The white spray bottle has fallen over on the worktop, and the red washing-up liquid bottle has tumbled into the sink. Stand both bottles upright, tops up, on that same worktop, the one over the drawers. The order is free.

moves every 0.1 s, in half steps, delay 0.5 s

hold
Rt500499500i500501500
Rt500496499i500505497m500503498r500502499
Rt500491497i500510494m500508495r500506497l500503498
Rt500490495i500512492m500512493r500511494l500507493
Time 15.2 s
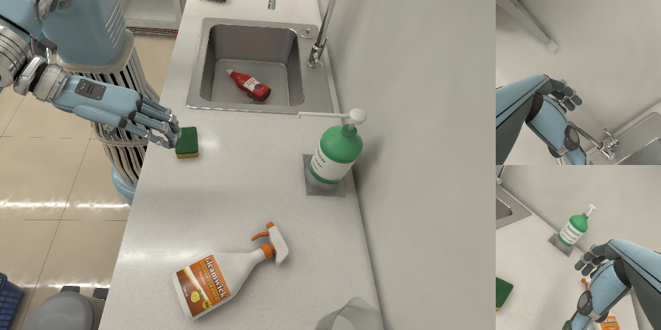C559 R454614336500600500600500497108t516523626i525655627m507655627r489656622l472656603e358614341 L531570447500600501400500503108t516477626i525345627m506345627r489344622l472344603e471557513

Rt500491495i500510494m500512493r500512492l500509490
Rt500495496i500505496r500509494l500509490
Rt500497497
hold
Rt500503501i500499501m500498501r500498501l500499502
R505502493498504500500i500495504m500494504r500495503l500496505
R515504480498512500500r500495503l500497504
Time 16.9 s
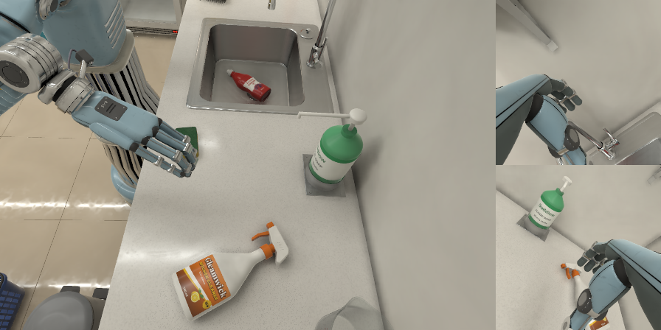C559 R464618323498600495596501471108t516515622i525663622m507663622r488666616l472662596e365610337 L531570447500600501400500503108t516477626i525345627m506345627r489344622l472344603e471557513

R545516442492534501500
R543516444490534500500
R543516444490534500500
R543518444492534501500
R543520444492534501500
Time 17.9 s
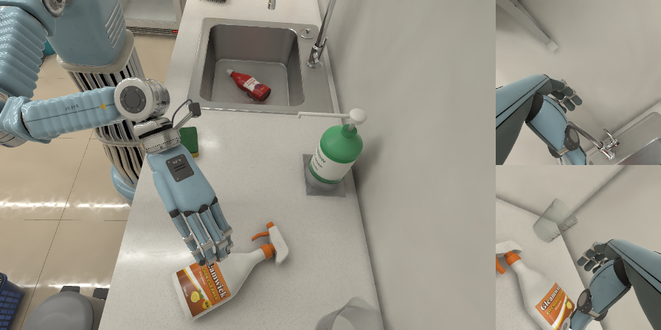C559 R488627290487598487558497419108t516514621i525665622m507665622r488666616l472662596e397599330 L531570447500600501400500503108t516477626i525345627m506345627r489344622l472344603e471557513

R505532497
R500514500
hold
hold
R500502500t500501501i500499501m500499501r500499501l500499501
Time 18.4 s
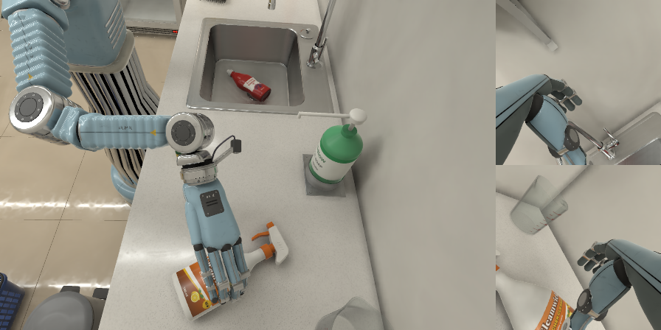C559 R497637278484598486543494410108t516514621i525665622m507665622r488666616l472662596e414604335 L531570447500600501400500503108t516477626i525345627m506345627r489344622l472344603e471557513

R496516497t500504503i500496503m500495503r500495503l500497503
R491532493t500504503i500495503m500495503r500495503
R488546488t500502501i500498501m500499500
R488558486500502500500t500507502i500495502m500497500
R488562488t500502500i500499501m500499501
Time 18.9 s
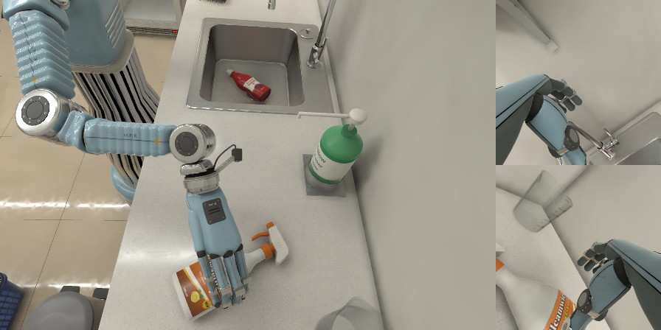C559 R498641277484598485543493410108t516514621i525665622m507665622r488666616l472662596e414606336 L531570447500600501400500503108t516477626i525345627m506345627r489344622l472344603e471557513

R491556491t500505502i500496502m500497502
R495548493t500497500i500502500m500500501
R497538495
R496530499i500502499
R498520500
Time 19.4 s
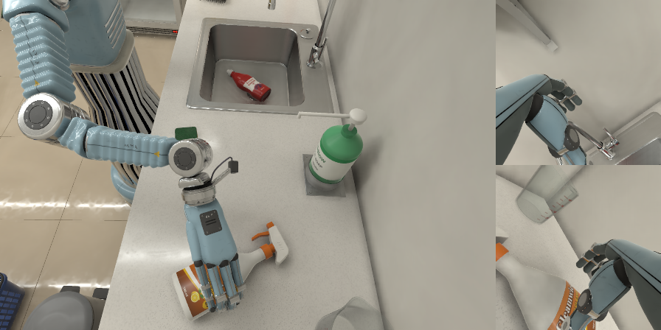C559 R496651275484598485542494410108t516519624i525660625m507661624r489661620l473657601e413610337 L531570447500600501400500503108t516477626i525345627m506345627r489344622l472344603e471557513

R498510500
R500502502
hold
hold
hold
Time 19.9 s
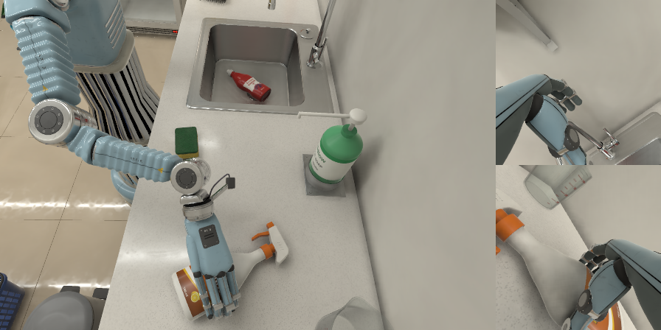C559 R494664273484598485542493410108t516519625i525660625m507659625r489661620l473657601e413615339 L531570447500600501400500503108t516477626i525345627m506345627r489344622l472344603e471557513

hold
Rt500508501i500488502m500488502r500488503l500492505
Rt500513501l500489505
Rt500511501i500488502m500490502r500488502
Rt500500502i500498501m500499501r500499501l499500499
Rt499498499i500493502m500495501r501497501l499501500
Rt499504500i499489503m500494501r501496501l500499500
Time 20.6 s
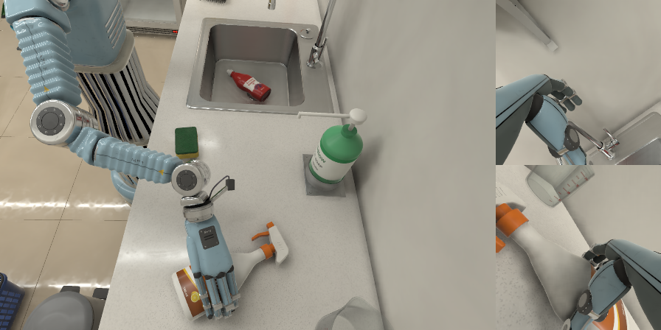C559 R494666273484598485542493410108t516518625i525660625m507659625r489661620l473657601e413616339 L531570447500600501400500503108t516477626i525345627m506345627r489344622l472344603e471557513

Rt500517503i499482503m500489501r500496501l500499501
Ri499485502r500496501
Rt501521501i499480500m500486500r500496501l500499500
Rr500497501l500499500
Rm500485500
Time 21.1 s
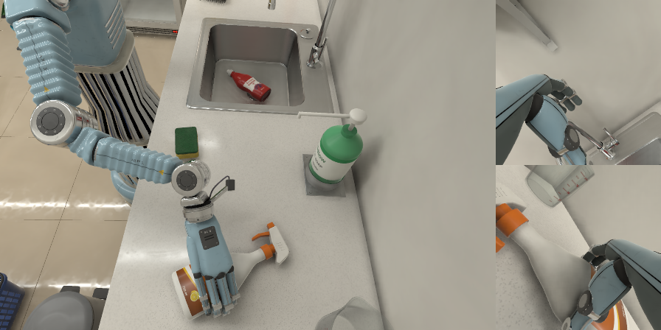C559 R494665273484598485542493410106t516526628i525646628m506649627r489651622l472649607e413616339 L531570447500600501400500503108t516477626i525345627m506345627r489344622l472344603e471557513

Ri499476502r500496501
hold
Rt499520501i499473502m500481501r500494502l500499501
Rm500483501r500494502 L498498502
hold
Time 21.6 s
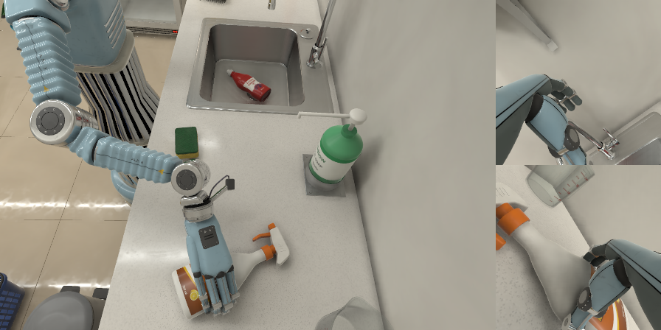C559 R494665273484598485542494410107t516525626i525646627m506648627r489650622l473647607e413616339 L531570447500600501400500503108t516477626i525345627m506345627r489344622l472344603e471557513

hold
Rt501524502i499477502m500484501r500497501l500501500
hold
hold
R498482502i499477502m500483501r500495501
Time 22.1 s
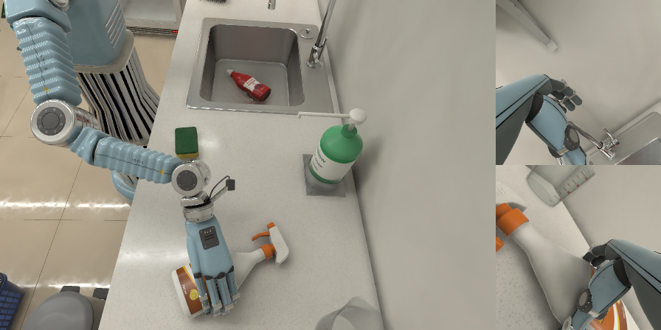C559 R494665273484598485542494409097t515530628i525642627m506645627r489648623l473647608e413616339 L531570447500600501400500503108t516477626i525345627m506345627r489344622l472344603e471557513

R500466502
R502448498e494474487
R500440502i499476502m500483501r500497501
R500456502
R500480502t499521501i499474503m500481502
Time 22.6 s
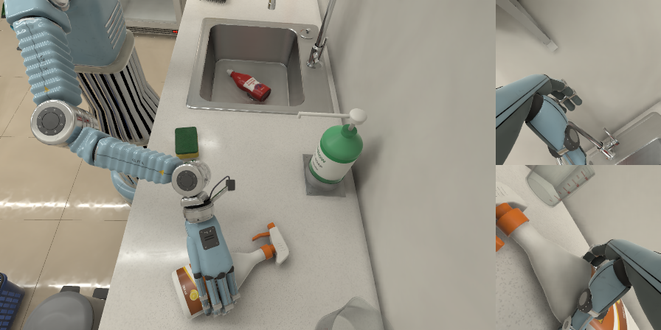C559 R494666273483598485542494409093t516534628i525641627m506645627r489648623l472649608e413616339 L531570447500600501400500503108t516477626i525345627m506345627r489344622l472344603e471557513

Ri499477502r500496501
hold
hold
Ri498476502m499483501r500498500
R499492504
